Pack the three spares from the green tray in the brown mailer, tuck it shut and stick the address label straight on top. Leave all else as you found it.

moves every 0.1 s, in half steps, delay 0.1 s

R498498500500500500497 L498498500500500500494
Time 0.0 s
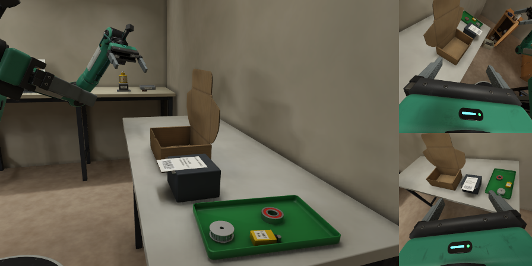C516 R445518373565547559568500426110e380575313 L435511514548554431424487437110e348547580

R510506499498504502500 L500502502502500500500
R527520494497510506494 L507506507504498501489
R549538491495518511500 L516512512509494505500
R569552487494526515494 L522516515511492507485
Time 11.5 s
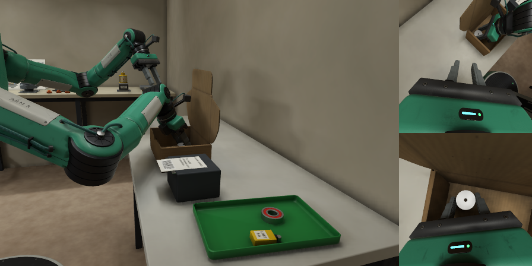C516 R488579485541586531560500420054e446548379 L455527529546582465439500420030e360535579

hold
hold
hold
R494478497
R489456495
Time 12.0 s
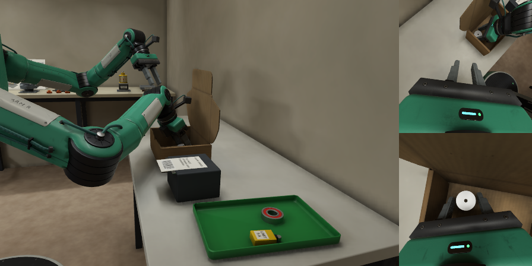C516 R488579485541586531560500420056e445549379 L455527529546582465439500420030e360535579

R485436494
R481428491
R480414487500502500500
R481410476500506500500
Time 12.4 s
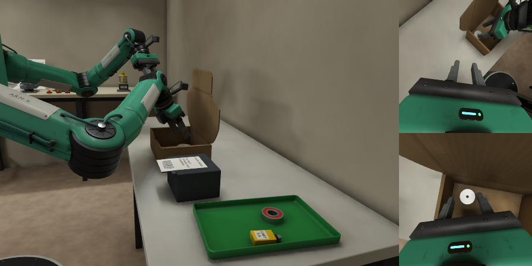C516 R485565484541586531560500420056e447544378 L455527529546582465439500420030e360535579

R492416453502510498500
R502432427502512498503
R514448409500512500500
R519462403500514500500
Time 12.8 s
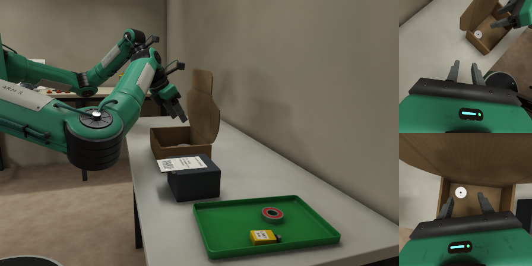C516 R484549472544585529555500416059e449537372 L455527529546582465439500420030e360535579

R525472400500514500500
R527482399500512498500
R533486399500512498500
R535492398500514500503
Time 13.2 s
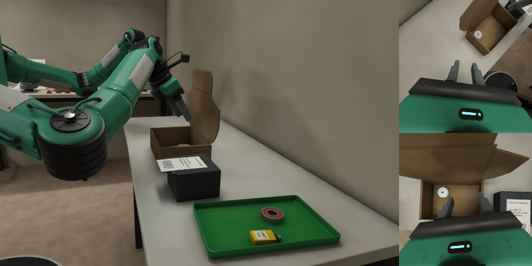C516 R490544451548584524546499411059e447534356 L455527529546582465439500420030e360535579

R535496400502514500500
R537500402500512498500
R541504402500512498500
R543508403500514498500
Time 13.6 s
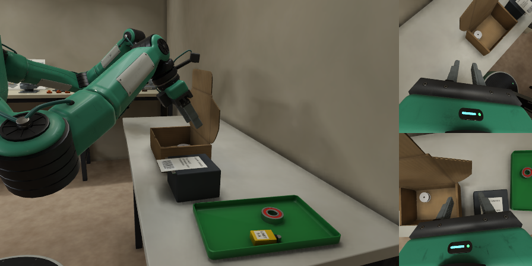C516 R498544429550584520538499407062e441533340 L455527529546582465439500420030e360535579

R544512405500514498500
R546516407500514498503
R548518411502514498500
R551524412502512498500
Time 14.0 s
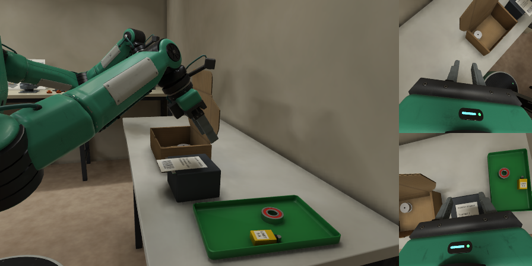C516 R509547409553583515528500404065e434531327 L455527528546582465439500420030e360535579

R553528416500512498500
R555532418500514498503
R556536422500514498500
R554538426500512498500
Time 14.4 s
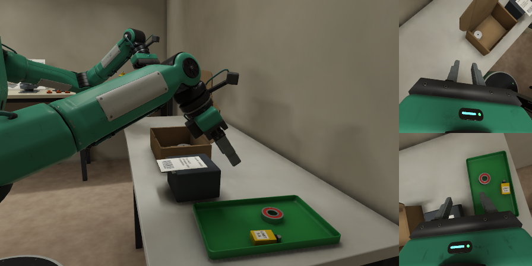C516 R521554391555583510518500402068e429531320 L455527528546582465439500420030e360535579

R548536439500510498500
R538530452500510498500
R526520468
R515512480500504498500
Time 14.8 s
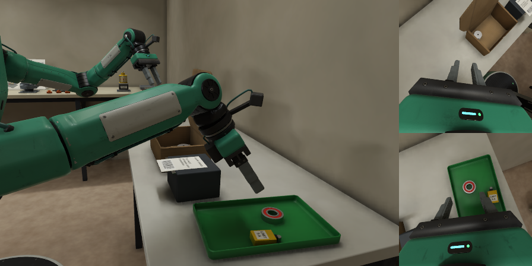C516 R531562378556582506511500401068e427532318 L456527528546582465439500420030e360535579

R505504491
hold
R496498501500500500500
hold
R500500502
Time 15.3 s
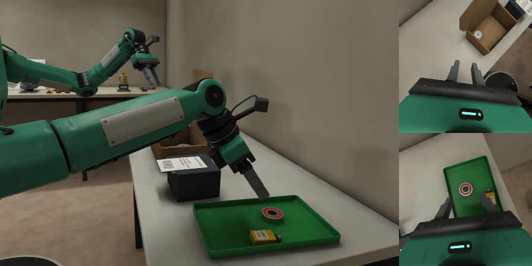C516 R532563377557582506510500400068e427533318 L455527528546582465439500420030e360535579

R508510501
R516524502
R525538503
R531544502
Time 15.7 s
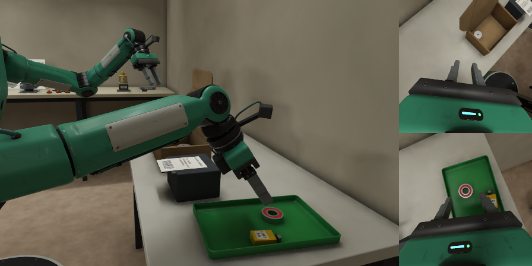C516 R535567377556582506510500400068e428534320 L455527528546582465439500420030e360535579

R528542500
R523536503
R516528502
R512522502
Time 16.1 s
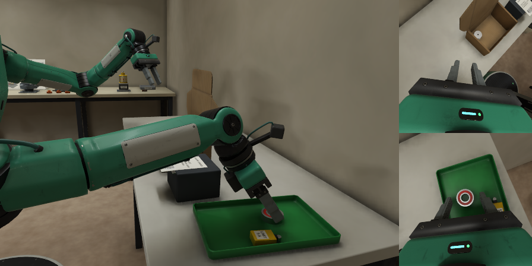C516 R541577377556582506510500400068e430538324 L456527528546582465439500420030e360535579

R506510501
hold
R498496500
R498496500500500500460
R498496500500500500460
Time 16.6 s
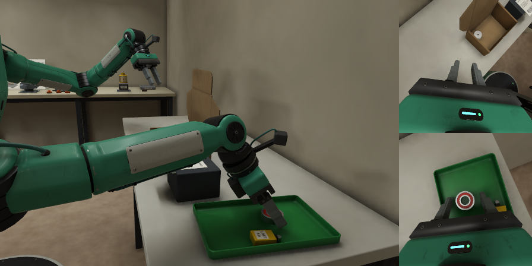C516 R543579377557582506510500400068e431539326 L455527528546582465439500420030e360535579

R498496502500500500460
R498496500500500500490
R498496500500500500490
R498496500500500500490
hold
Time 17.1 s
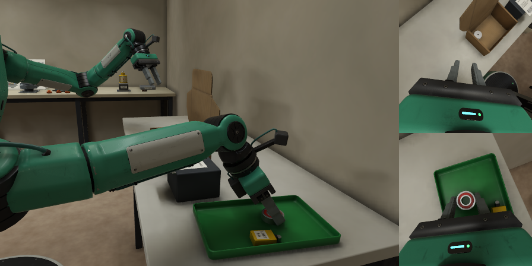C516 R543579377556583506510500400046e431539326 L456527528546582465439500420030e360535579

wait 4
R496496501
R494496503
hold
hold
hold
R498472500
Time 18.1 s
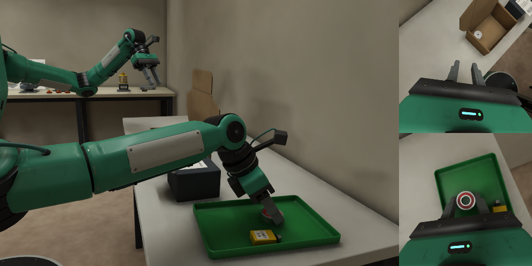C516 R542579377556583506510500400046e431539326 L455527528546582465439500420030e360535579

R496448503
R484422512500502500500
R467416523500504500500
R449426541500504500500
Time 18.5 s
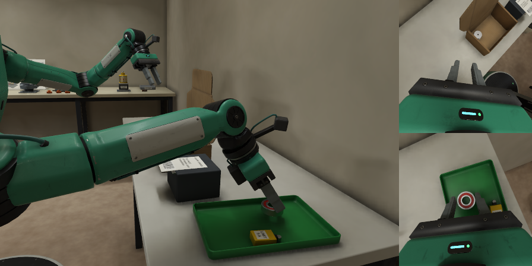C516 R541570378556583506509500400047e432536326 L456527528546582465439500420030e360535579

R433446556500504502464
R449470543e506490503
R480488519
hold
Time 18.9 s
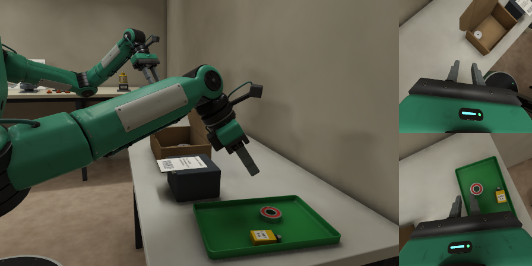C516 R530558387556583504507500400009e432533324 L455527529546582465439500420030e360535579

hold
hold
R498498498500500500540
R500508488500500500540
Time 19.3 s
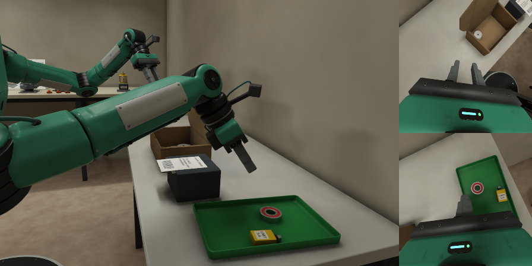C516 R530558388556583504507500400000e432533324 L456527528546582465439500420030e360535579

R503520475500500498540
R506526467500500498539
R507528465
R512532470
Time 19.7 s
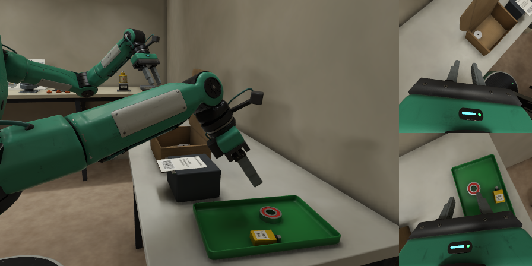C516 R531562383556583504507500400063e430533322 L455527528546582465439500420030e360535579

R517538477
R522540487
R526538496
R525536503
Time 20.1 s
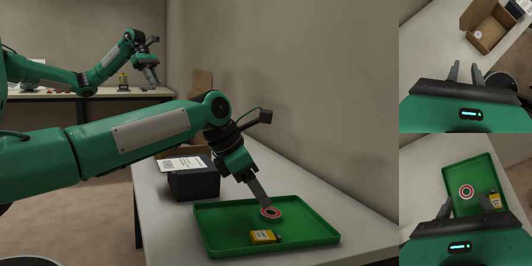C516 R535570378556583504507500400064e429535322 L455527528546582465440500420030e360535579

R521532503
R516528502500498498500
R512522502
R506512501
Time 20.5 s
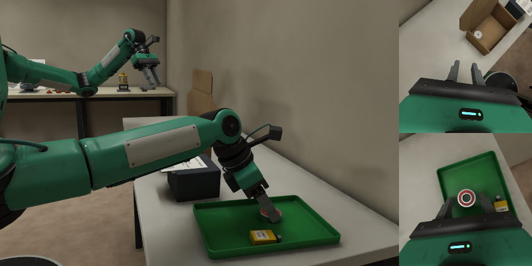C516 R541578378556583504507500400064e431538325 L456527528546582465439500420030e360535579

hold
hold
R498496500500500500460
R498496500500500500460
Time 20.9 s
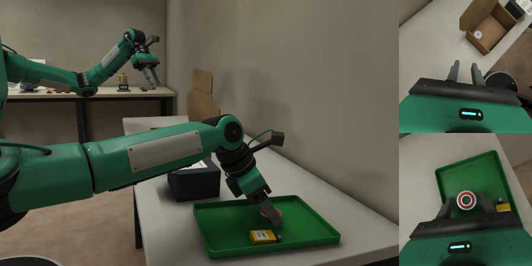C516 R542580379557582505508500400064e431539326 L455527528546582465439500420030e360535579

R498496500500500500460
R498496500500500500490
R498496500500500500490
R498496502500500500490
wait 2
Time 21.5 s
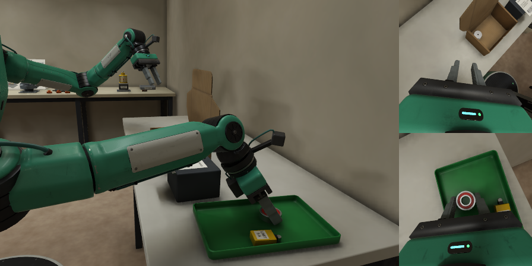C516 R542580379556583505508500400046e432539327 L456527528546582465439500420030e360535579

hold
R496474501
R494448501
R485424508500502500500
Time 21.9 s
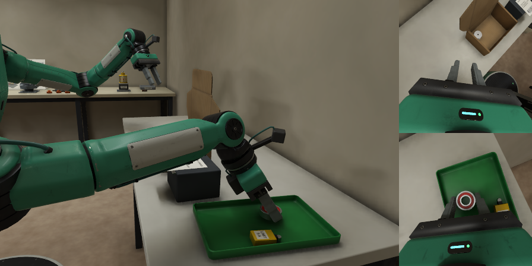C516 R542577379556582505508500400046e432538326 L456527528546582465439500420030e360535579

R469416522500504500500
R449424541498504500500
R433442556498504502500
R424460567500504502500
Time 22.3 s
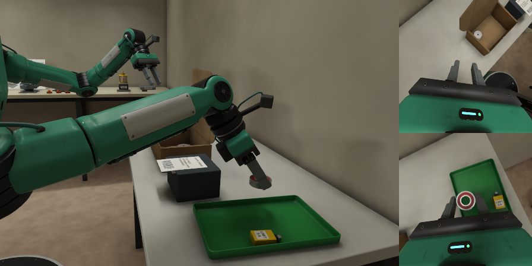C516 R534561385556583503505500400046e432534325 L455527528546582465439500420030e360535579

R421470575500504502500
R422478579
R427482583500502502500
R429486586501504504500
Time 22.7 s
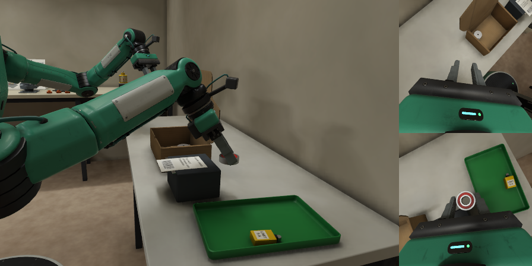C516 R518555400555583501503500400046e434534327 L455527528546582465439500420030e360535579

R432488590501504504500
R436490592500504502500
R440492593500504502500e531508566
R446494594
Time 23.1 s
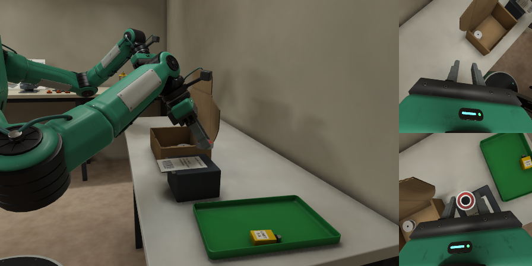C516 R504553420554584500500500400046e439537337 L456527529546582465439500420030e360535579

R451496598500504502500e533498576
R455498599e535482580
R461500598500504502500e535466576
R471504585e528466571
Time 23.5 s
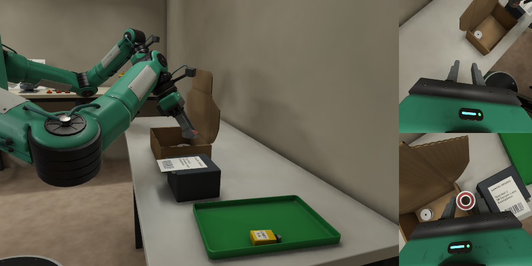C516 R495553441552585498497500400046e446535353 L455527529546582465439500420030e360535579

R479504571e520470560
R487502550e512482545
R492500529500502500500e507494533
R496500513e502502518
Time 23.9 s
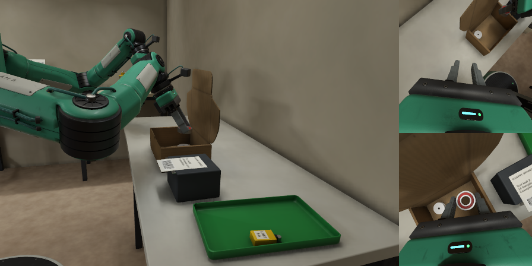C516 R491554455552586498496500400046e451529365 L455527529546582465439500420030e360535579

Re501502506
hold
R498498498
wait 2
R498498498
R497500496
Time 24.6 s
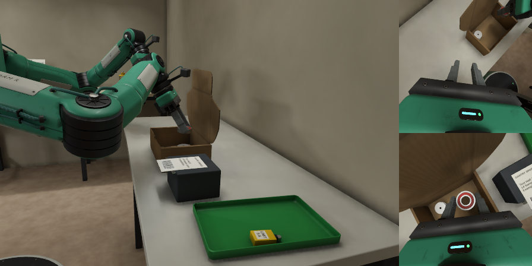C516 R491555456552586497495500400046e451529368 L455527529546582465440500420030e360535579

hold
R500498498
hold
hold
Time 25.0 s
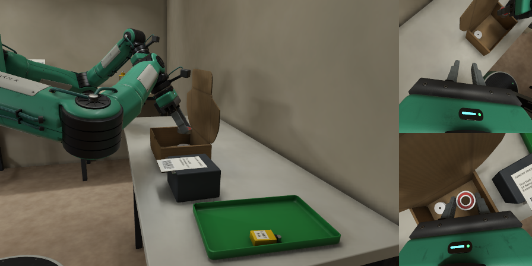C516 R491555456552586497495500400046e451529367 L455527529546582465439500420030e360535579

R504518501
R510542503
R515566504
R519574504
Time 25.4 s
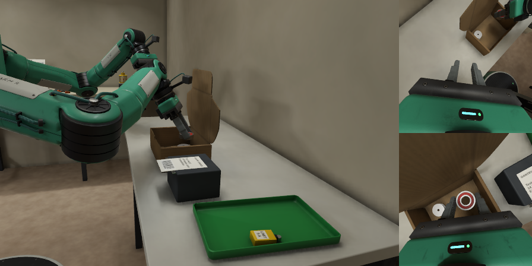C516 R493561456552586497495499400046e450531367 L455527529546582465439500420030e360535579

R517572504
R512560502
R508546503502498500500
R506532501502498500510
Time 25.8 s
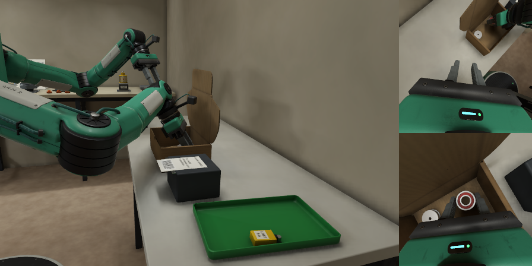C516 R496576457551586497495500400046e449538368 L455527529546582465439500420030e360535579

R504516499500500500509
hold
hold
hold
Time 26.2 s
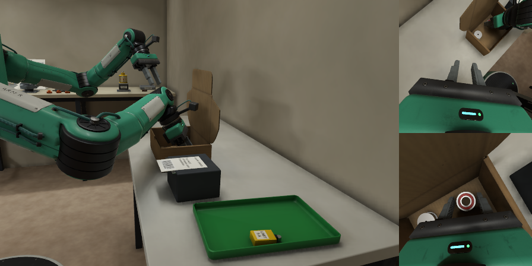C516 R497580457551586497496500400055e448540368 L455527529546582465439500420030e360535579

hold
R494478497
R487456496
R483438494
R481428493500502500500
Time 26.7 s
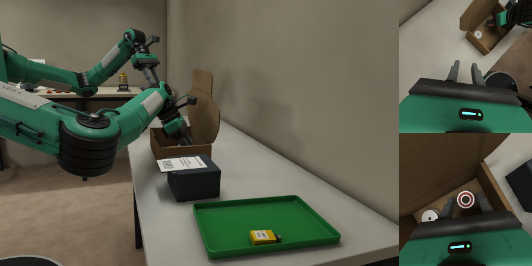C516 R496574457551586498496500400055e449538368 L455527529546582465439500420030e360535579

R480416489500508500500
R481412478502514500503e512456498
R489428451502524502500e509444479
R502446423502532502504e504438457
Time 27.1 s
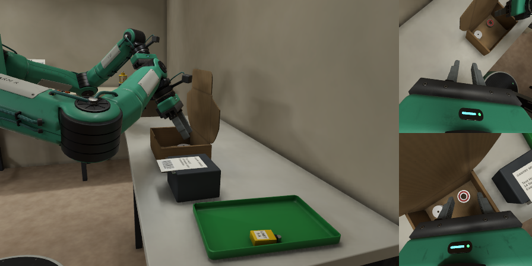C516 R492557453551586495488501401058e451531367 L455527529546582465439500420030e360535579

R511468406503536504500e498436444
R519484401503538504500e492458443
R523494402502538502500e486486445
R525500404500536502504e486498454
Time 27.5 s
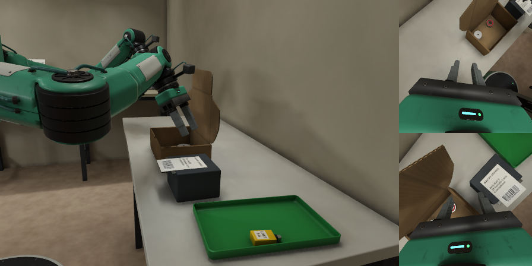C516 R495551434547587483462502407061e450519355 L455527529546582465439500420030e360535579

R529504405501536504500
R532506407502538502503
R534508409502538502500
R536510410502536502500
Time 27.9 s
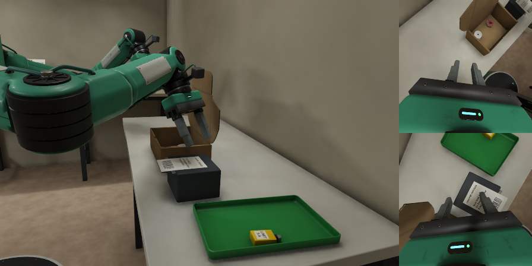C516 R502552414539588472438502421068e447519344 L455527529546582465439500420030e360535579

R538512412502536502500
R541512414500536502504
R543512415500536502500
R545514419502536500500
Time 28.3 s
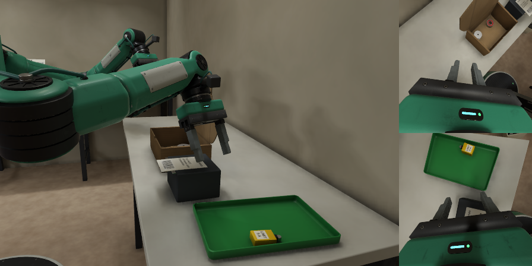C516 R511555395528589464420501441072e444520338 L455527528546582465439500420030e360535579

R548516423502536500500
R552516422502536502505
R554518426502536502500
R554520434500534500500
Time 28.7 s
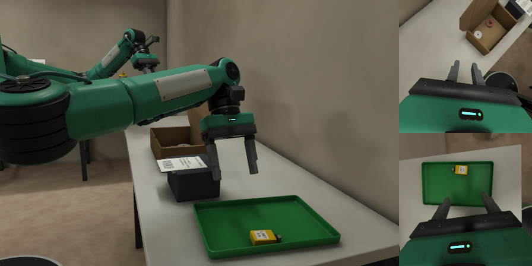C516 R522559378516590460406501465077e443520338 L455527528546582465440500420030e360535579

R547518447500530500500
R539514458500524500500
R526508472500516498500
R516504484500510498503
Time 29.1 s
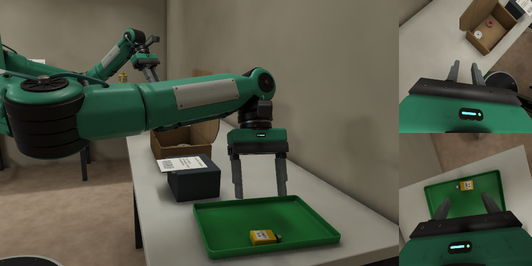C516 R532564367506591458401500485077e446520344 L456527528546582465440500420030e360535579

R507500493
hold
hold
hold
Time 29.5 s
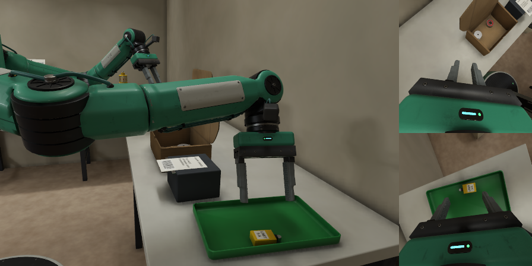C516 R533565365505591458401500488080e447520346 L455527528546582465439500420030e360535579

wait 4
R496496503
hold
hold
hold
R497510494
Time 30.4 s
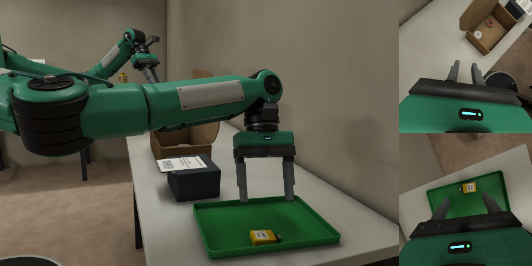C516 R533565365505591458401500488080e447520346 L455527528546582465439500420030e360535579

R496526486
R495538476
R496544474
R497542478
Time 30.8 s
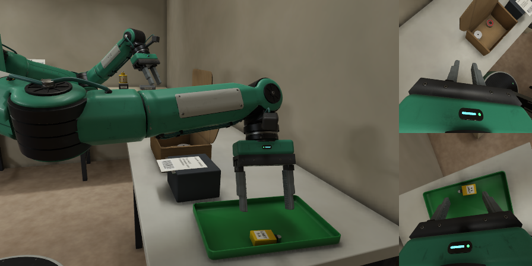C516 R533570363505591458401500488080e446522344 L455527528546582465439500420030e360535579

R498536484
R498530486
R499522490
R497512494
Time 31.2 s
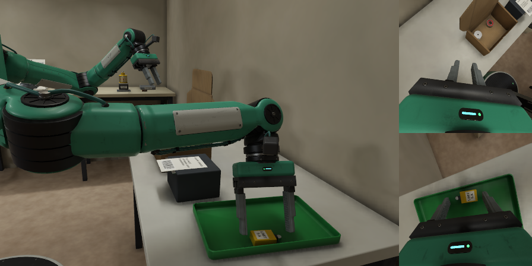C516 R533578359505590458401500488080e445525343 L455527528546582465439500420030e360535579

hold
hold
R498496502500500500460
R498496500500500500460
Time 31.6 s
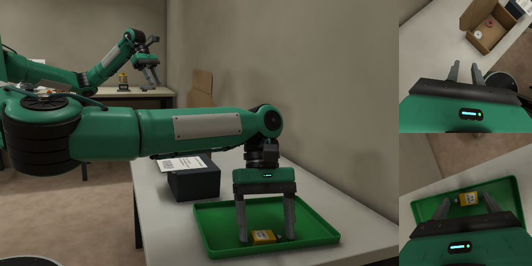C516 R533580358505591458401500488080e445526343 L455527528546582465439500420030e360535579

R498496500500500500460
R496496501500500500460
R496496503500500500490
R498496500500500500490
R498496500500500500490
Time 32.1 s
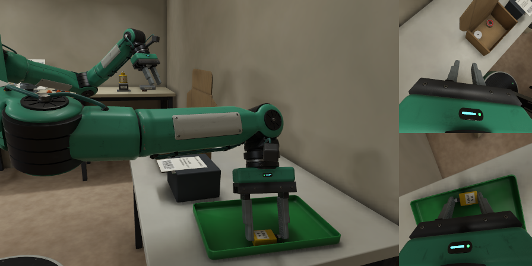C516 R533580358505591458401500488056e445526343 L455527528546582465439500420030e360535579

hold
hold
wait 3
R496476501
R494450503
